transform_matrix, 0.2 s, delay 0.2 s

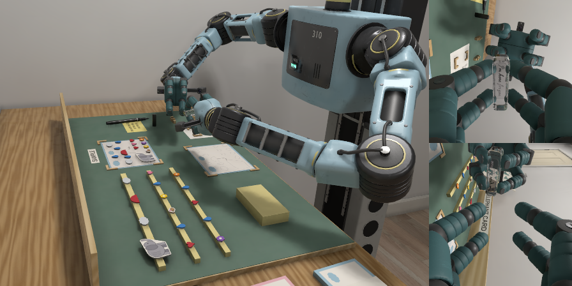R 421 -140 141, 26 97 0, 0 0 100, 28, tips 19 -22 131, 19 22 131, -19 22 131, -19 -22 131. L 393 -64 133, 0 -99 -16, 16 -16 97, 8, tips 19 13 131, 19 -12 131, -19 -12 131, -19 12 131. Base. Camera 737 875 451, -36 -85 -37, -93 37 5
right matrix: -0.967 -0.002 0.256 0.421 0.256 0.002 0.967 -0.140 -0.002 1.000 -0.002 0.141; gripper: 0.028; thumb: 0.019 -0.022 0.131; index: 0.019 0.022 0.131; middle: -0.019 0.022 0.131; ring: -0.019 -0.022 0.131
left matrix: 0.987 0.161 0.002 0.393 0.028 -0.160 -0.987 -0.064 -0.158 0.974 -0.162 0.133; gripper: 0.008; thumb: 0.019 0.013 0.131; index: 0.019 -0.012 0.131; middle: -0.019 -0.012 0.131; ring: -0.019 0.012 0.131
base: 0.000 0.000 0.000

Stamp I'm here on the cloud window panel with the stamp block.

right matrix: -0.967 -0.002 0.255 0.422 0.255 0.002 0.967 -0.152 -0.003 1.000 -0.001 0.142; thumb: 0.019 -0.023 0.131; index: 0.019 0.023 0.131; ring: -0.019 -0.021 0.131
left matrix: 0.809 0.588 0.003 0.373 0.344 -0.470 -0.813 -0.064 -0.476 0.659 -0.582 0.114; gripper: 0.000; thumb: 0.019 0.005 0.128; index: 0.019 0.000 0.126; middle: -0.019 -0.001 0.126; ring: -0.019 0.000 0.127
